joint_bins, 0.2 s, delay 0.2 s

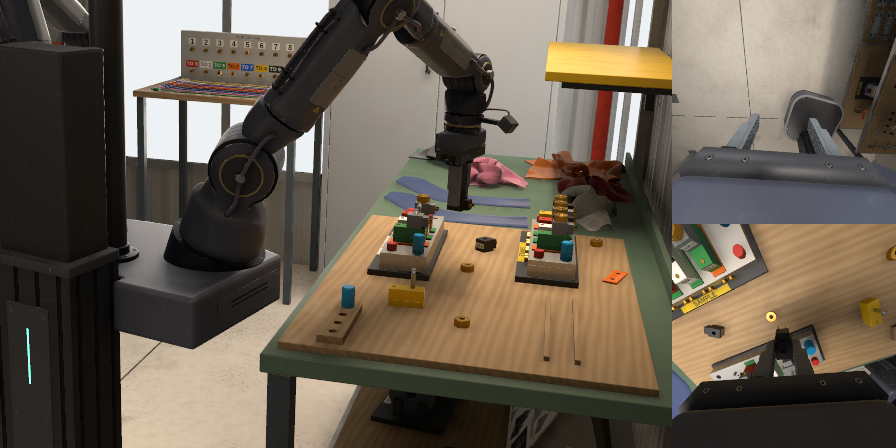R joints 66 17 45 98 -34 64 85, 381 -448 155, 0 0 -100, -100 8 0, 23. L joints 26 2 7 115 -23 58 3, 336 359 168, 0 1 -100, 18 -98 -1, 70. Torso joints 539. Base. Camera -1213 -973 562, 87 42 -27, 44 -90 4

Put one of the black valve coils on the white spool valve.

115 133 134 127 123 134 128 45 128 127 128 128 128 129 128 162 127 128 128 128
